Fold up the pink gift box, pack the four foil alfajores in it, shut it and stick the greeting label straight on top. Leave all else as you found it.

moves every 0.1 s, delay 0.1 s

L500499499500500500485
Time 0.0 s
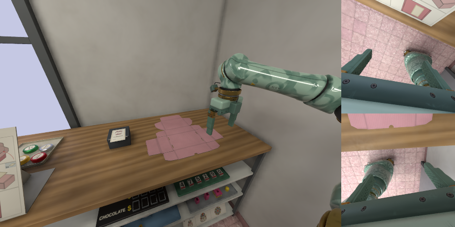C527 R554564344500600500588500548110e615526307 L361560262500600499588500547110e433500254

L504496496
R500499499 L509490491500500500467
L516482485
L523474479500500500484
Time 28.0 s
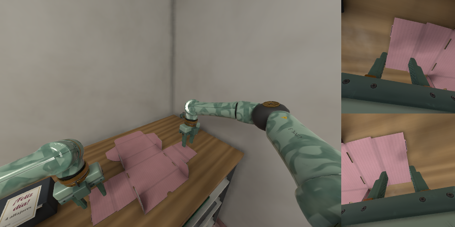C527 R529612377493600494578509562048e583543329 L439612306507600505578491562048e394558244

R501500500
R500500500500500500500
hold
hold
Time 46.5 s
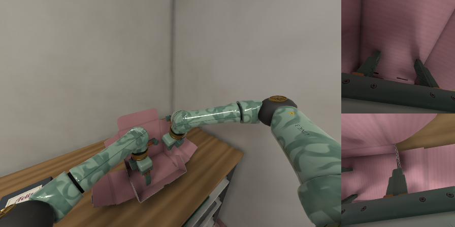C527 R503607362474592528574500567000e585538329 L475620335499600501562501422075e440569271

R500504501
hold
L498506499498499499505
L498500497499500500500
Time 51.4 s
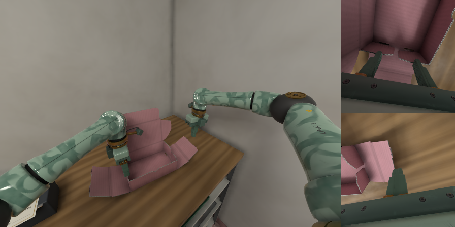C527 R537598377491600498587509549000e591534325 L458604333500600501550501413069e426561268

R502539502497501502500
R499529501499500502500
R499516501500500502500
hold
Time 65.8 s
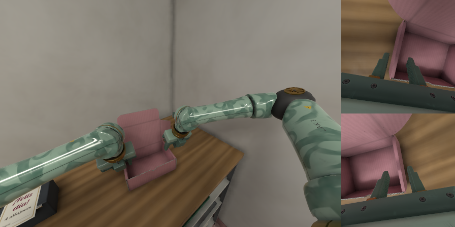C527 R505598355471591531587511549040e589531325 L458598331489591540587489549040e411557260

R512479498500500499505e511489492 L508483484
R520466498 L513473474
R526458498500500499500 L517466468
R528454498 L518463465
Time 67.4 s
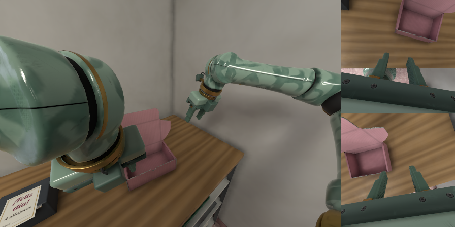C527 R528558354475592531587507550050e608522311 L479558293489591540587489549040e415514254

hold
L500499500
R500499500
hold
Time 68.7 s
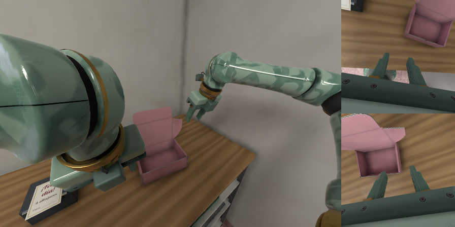C527 R528558354474592531586507550050e608522311 L479558293488591540587490549040e414514254

B497559565
B497560566
B497557563
B498550556
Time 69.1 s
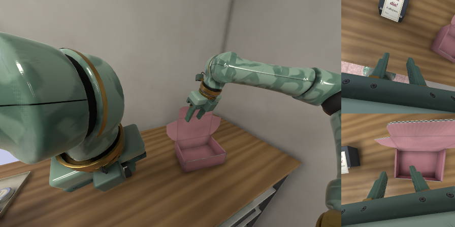C527 R528558354475592531587507550050e608522311 L479558293489591540587489549040e415514254

B499541545
B499529532
B500516517
B502508509
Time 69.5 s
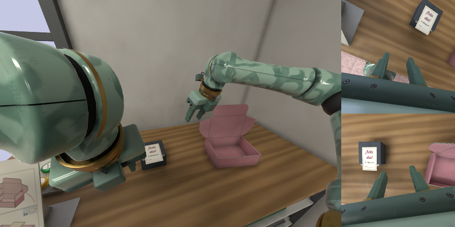C527 R528558354475592531587507550050e609522311 L479558293489591540587489548040e416514254

B505510513
B510518524
L495500499 B514527535
B518535545
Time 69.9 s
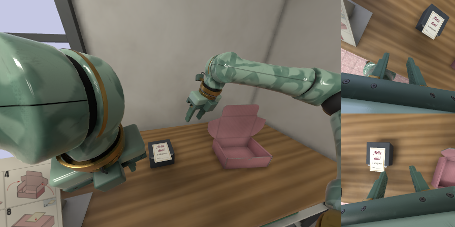C527 R528558354474592531586508550050e607522311 L478558293488591540587490549040e413514254

B521541552
B523545557
B523547560
B523547560
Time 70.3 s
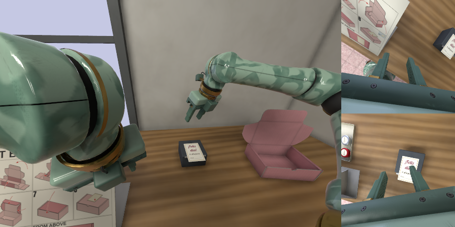C527 R528558354475592531586507550050e608522311 L479558293489591540587489549040e414514254

B522545557
B520540551
B517533543
B513525532
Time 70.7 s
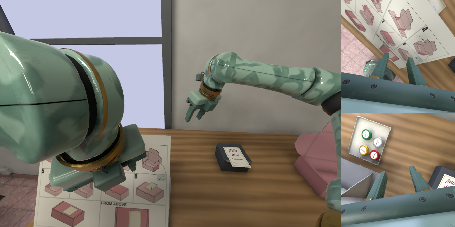C527 R528558354475592531587507550050e609522311 L479558294489591540587489549040e415514254

B508516520
hold
hold
hold
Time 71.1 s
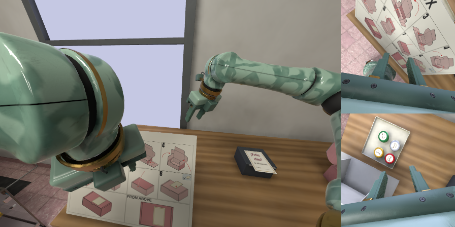C527 R528558354475592531587507550050e609522311 L479558294489591540587489548040e415514254

hold
hold
hold
hold
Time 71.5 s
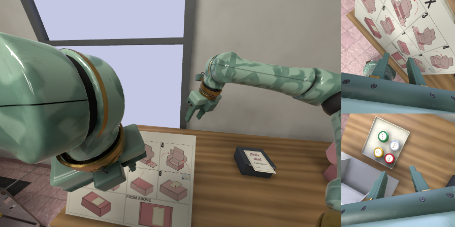C527 R528558354475592531587507550050e609522311 L479558294489591540587489549040e415514254

R495505507499498499503
R489512515497495497507
R482520524495493496500
R478526530494492495503
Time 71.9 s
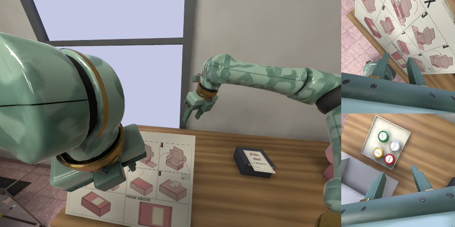C527 R526561357476593528585506552057e605521313 L479558294489591540587489549040e415514254

R475532530496493495500
R474535526498495497503
R473538522501498498500
R473539518503501499504
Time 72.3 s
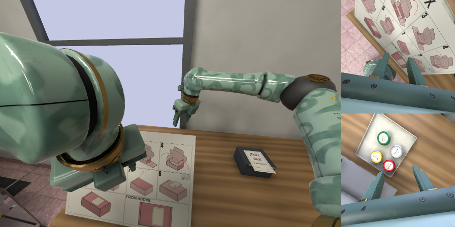C527 R516574369480596519580505560063e590523322 L479558294489591540587489549040e415514254

R471539516504503500500e469510513
R468538515505504501503
R465536514506505502500
R465533512506505502500
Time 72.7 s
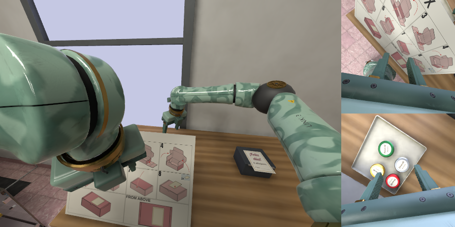C527 R503591377482595524582502558070e576528329 L479558294489591540587489549040e415514254

R470526509505505502500
R477519506504504502500
R488509503503502502500
R496502501
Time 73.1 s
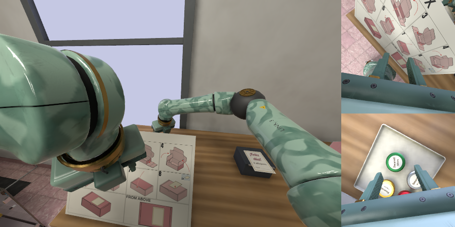C527 R490603381482593531586500552070e563534331 L479558294489591540587489549040e415514254

hold
hold
hold
hold
hold
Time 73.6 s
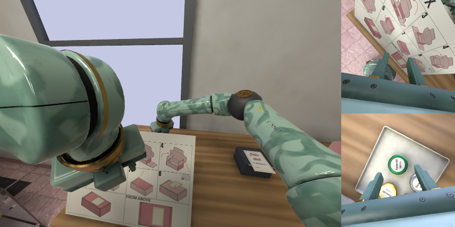C527 R489603381481593532586500551070e562534331 L479558294489591540587489549040e415514254

R499499500
hold
hold
hold
R499511502
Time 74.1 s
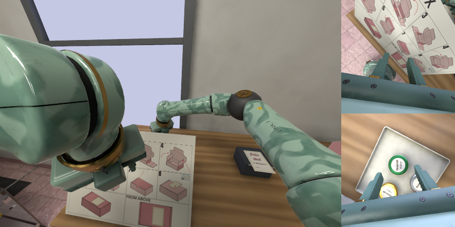C527 R489603381481593532586500551070e562534331 L479558294489591540587489549040e415514254

R497523505
R496531506
R496530507
R497524505
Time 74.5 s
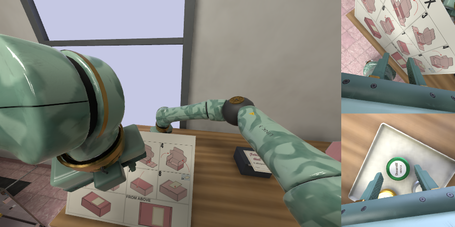C527 R488613384481593532586500551070e559539332 L479558294489591540587489549040e415514254

R499515503
R499506501
hold
R500499499
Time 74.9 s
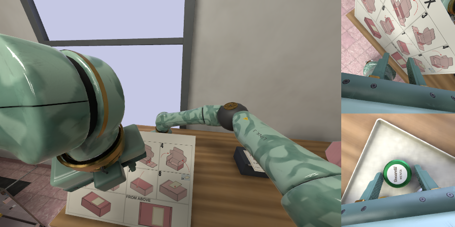C527 R487619385481593532586500551070e556544332 L479558294489591540587489549040e415514254

R500500499500500500485
hold
hold
hold
hold
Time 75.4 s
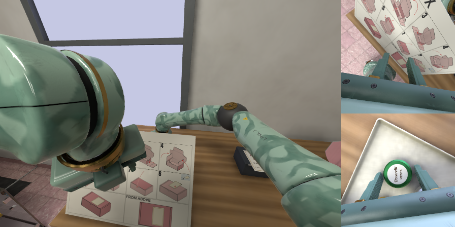C527 R487619385481593532586500551070e556545332 L479558294489591540587489549040e415514254

hold
hold
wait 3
R501488498e502490500
R502477497
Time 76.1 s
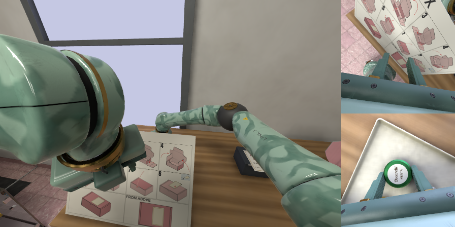C527 R487619385481593532586500551057e556545332 L479558294489591540587489549040e415514254

R503468496
R502467496
R502478497
hold
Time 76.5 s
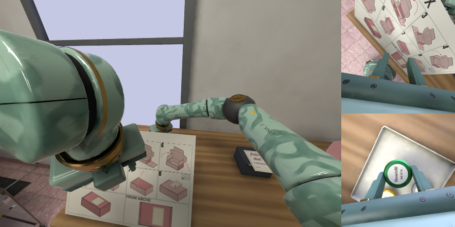C527 R488607383480593532586500551057e559537332 L479558293489591540587489549040e415514254

R500499499
hold
R502498499
R511497496500502500500
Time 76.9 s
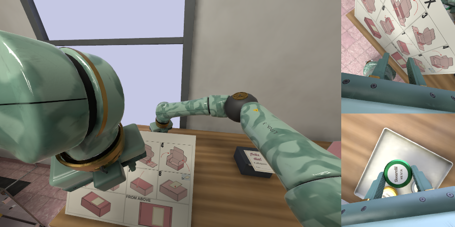C527 R488605383481593532586500551057e560536332 L479558293489591540587489549040e415514254

R522495493500504500500
R537492490501505501500
R547489487501507501500e546486491
R552489485500508501500
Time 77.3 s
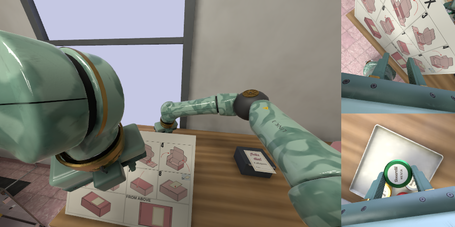C527 R497603381482592534588500547057e569533331 L479558293489591540587489549040e415514254

R552489484500508501500
R552491484500508501500e553504482
R553490485500508501500e552511478
R553489485501509501500
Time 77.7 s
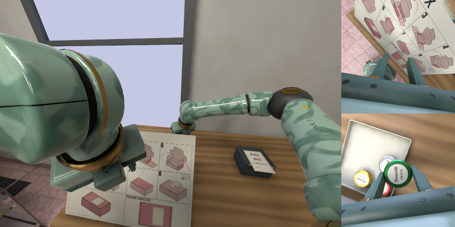C527 R519599375484592537593502537057e591531325 L479558294489591540587489549040e415514254

R552489485501509501500
R552489485500508501500
R553490485500508501500
R553490485501508501500
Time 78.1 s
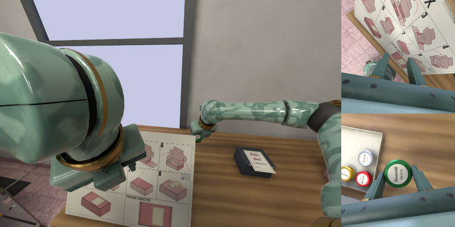C527 R541595369486591540597504525057e612537313 L479558294489591540587489549040e415514254

R553490484501508501500
R552491484500507501500
R552493484500507501500
R553494483500506500500
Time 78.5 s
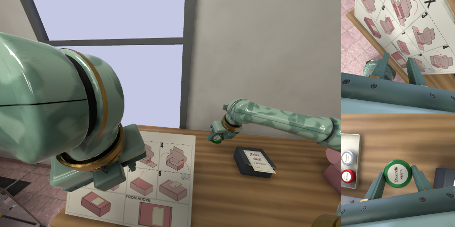C527 R563591362488590542599506515057e627549296 L479558294489591540587489549040e415514254

R553495482500505500500e514534458
R553497481499504500500e508532462
R552499481498503499500e506527463
R553499481498503499500e504522464
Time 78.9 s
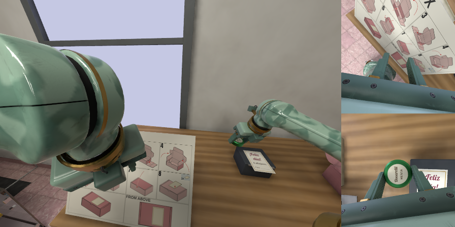C527 R585589355490590543599507508057e634564278 L479558294489591540587489549040e414514254

R552498481499503499500e502519466
R553499480499503500500e500516469
R553499480499503500500e499513471
R553499480499503499500e498510476
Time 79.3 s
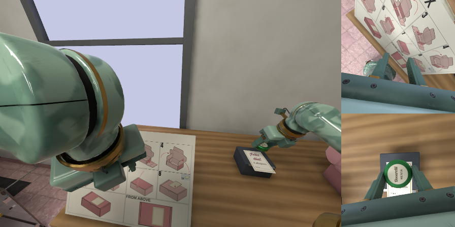C527 R607589347492590542600507504057e635572263 L479558293489591540587489549040e415514254

R553498480499503499500e498507480
R553498480498503499500e498506484
R553499480498503499500e498505487
R553499480499503499500e499502490
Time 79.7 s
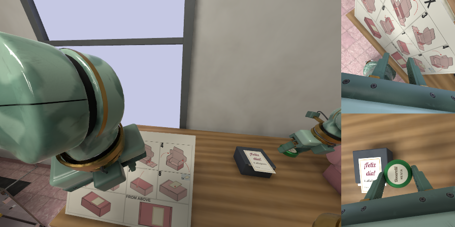C527 R629588339494591541600507500057e634576254 L479558294489591540587489549040e415514254

R553498480499503500500e499502493
R553498480499503500500
R553499481499503499500
R554501481499504498500e501498504
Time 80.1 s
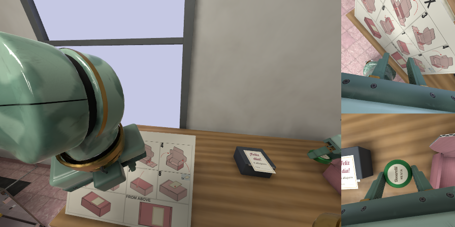C527 R652588331495591541600508496057e633577251 L479558294489591540587489549040e415514254

R554503482500505498500e501499509
R554505484500507498500e500500513
R554506485500508497500
R555508486500509497500
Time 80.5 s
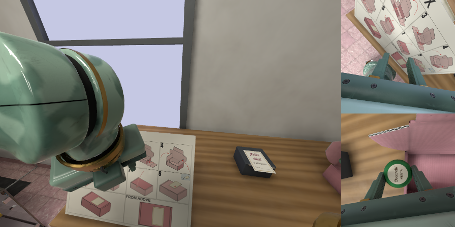C527 R674590324499592540599506489057e634576255 L479558294489591540587489549040e414514254

R555510487500510496500
R555511487500510496500
R553510488501510496500
R543508490501508496500
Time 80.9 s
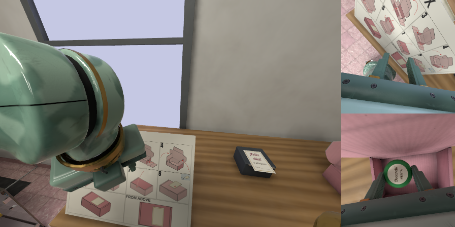C527 R697594318507591540597504476057e635570263 L479558294489591540587489549040e414514254

R532506492500506496500
R518503496
R507500499
hold
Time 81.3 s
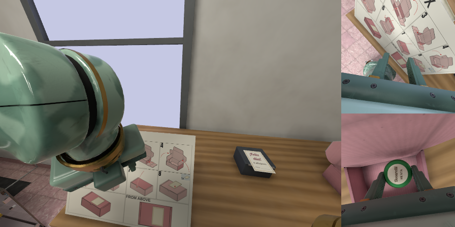C527 R711597315512591540595501468057e637560268 L479558294489591540587489549040e414514254

hold
hold
hold
R499510501
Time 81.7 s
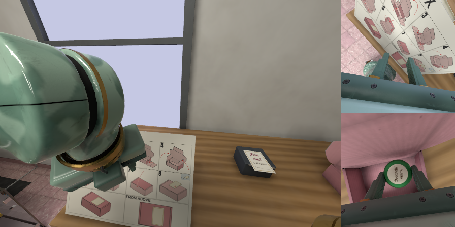C527 R711597315514591540595500468057e637560268 L479558294489591540587489549040e415514254

R499522503
R499531503500501500500
R499533501
R499532500
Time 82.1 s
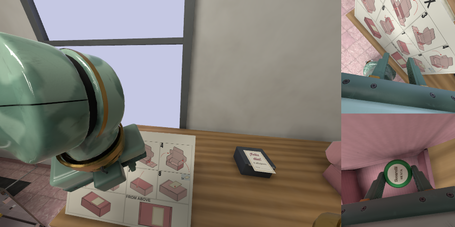C527 R711607316514591539594500467057e636564269 L479558294489591540587489549040e415514254

R500527499
R500519499
R500511499501500500512
R500505499
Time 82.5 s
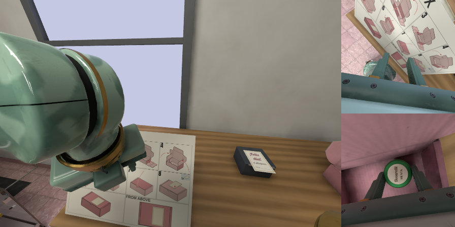C527 R711618317514591540594500467057e635567269 L479558294489591540587489549040e414514254

hold
hold
R500499500
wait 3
R499488498
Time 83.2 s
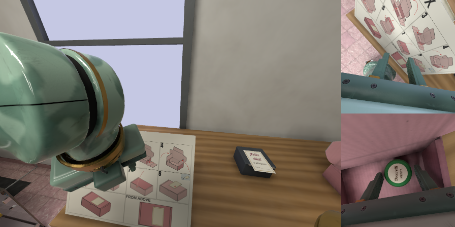C527 R711619316514590540594500467069e635568269 L479558294489591540587489549040e415514254

R498475497
R495461496
R490452498499499500500
R477456503499496500500
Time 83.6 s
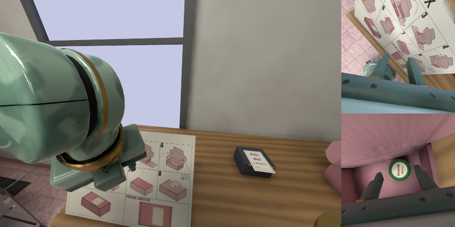C527 R709606315514590540594500467069e635568266 L479558294489591540587489549040e415514254

R463467510498494499500
R453481515497493499500
R447491518497492499500e492523488
R446497519497492500500e493518489
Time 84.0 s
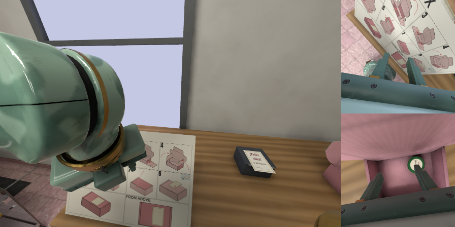C527 R693594320514591538597496474069e634575261 L479558294489591540587489549040e415514254

R445499519497491500500e495512490
R445499519497491500500e498506491
R446499519498491500500e500501493
R446499520498491501500e502496496
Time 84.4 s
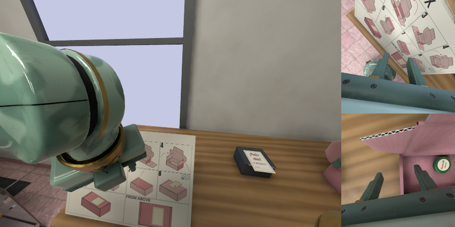C527 R670593327512593536599492486069e632581256 L479558293489591540587489549040e415514254

R445499520497491501500e503493499
R445499519497492500500e503493503
R445499519498492500500e504490507
R446499519499492501500e504490510
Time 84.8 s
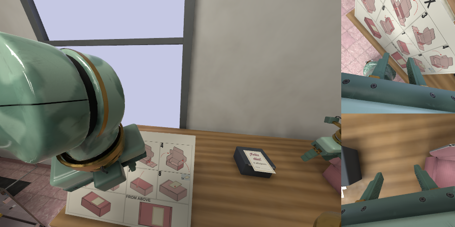C527 R648593335510594533600490498069e633579255 L479558294489591540587489549040e415514254

R446500519499492501500e504488514
R445500519499492501500e503488519
R445501519499492501500e502488523
R445501519499493502500e502485525
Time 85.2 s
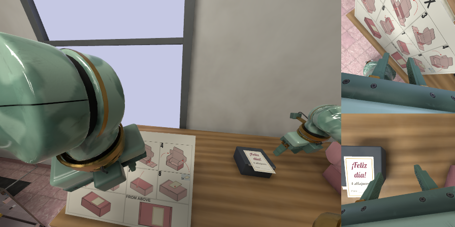C527 R625593343506594532599490509069e634574261 L479558294489591540587489549040e415514254

R445501519499493502500e501484527
R445501518499492501500e499482531
R445500518500492501500e497480533
R445501519500493501500e494479536
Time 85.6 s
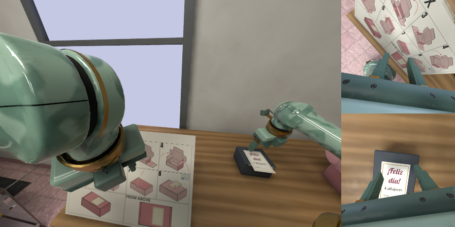C527 R602594351502595531598491520069e634567273 L479558294489591540587489549040e415514254

R445501519500493501500
R446501517500493502500
R445502516501493502500
R445504515501493502500
